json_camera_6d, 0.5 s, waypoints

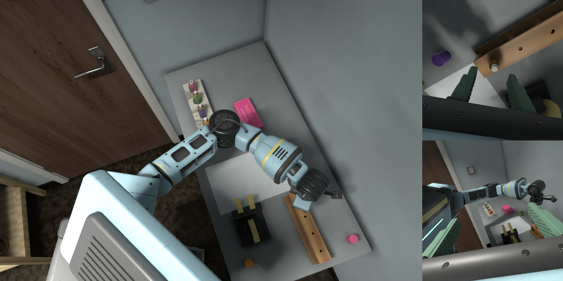R 78 434 607, -4 -90 44, 99 -8 -7, 110. L 304 195 1025, 10 35 93, -41 87 -28, 49. Base. Camera 1171, -11 -37 -92
{"right": {"position": [0.078, 0.434, 0.607], "rotation": [-0.095, -0.434, -0.896, 0.995, -0.075, -0.069], "gripper": 0.110}, "left": {"position": [0.304, 0.195, 1.025], "rotation": [0.907, 0.353, -0.231, -0.409, 0.869, -0.278], "gripper": 0.049}, "base": [0.000, 0.000, 0.000]}

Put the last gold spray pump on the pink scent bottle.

{"right": {"position": [0.077, 0.434, 0.607], "rotation": [-0.092, -0.433, -0.897, 0.995, -0.073, -0.067], "gripper": 0.110}, "left": {"position": [0.306, 0.202, 1.037], "rotation": [0.906, 0.351, -0.235, -0.408, 0.870, -0.276], "gripper": 0.038}, "base": [0.000, 0.000, 0.000]}
